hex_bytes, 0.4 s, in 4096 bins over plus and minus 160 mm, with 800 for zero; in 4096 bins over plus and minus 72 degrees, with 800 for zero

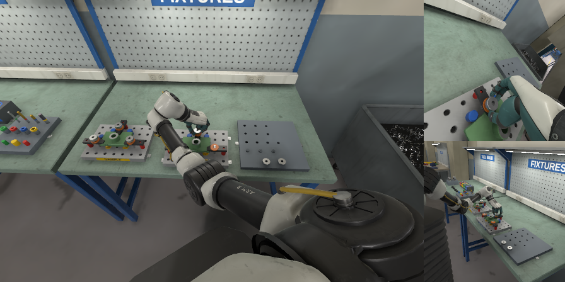R -64 589 553, 0 100 0, 89 1 46, 28, tips 8 26 123, 23 70 125, 6 66 124, -10 43 56, -22 42 51. Base. Head -30 50. Camera 1535, 0 77 64, 100 0 0

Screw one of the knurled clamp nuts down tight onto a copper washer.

7FA7F77F87FC7FF3FBAF783C81C80D7FF7CA80080D80A8128047EB87F8097E386F8047FF801800800
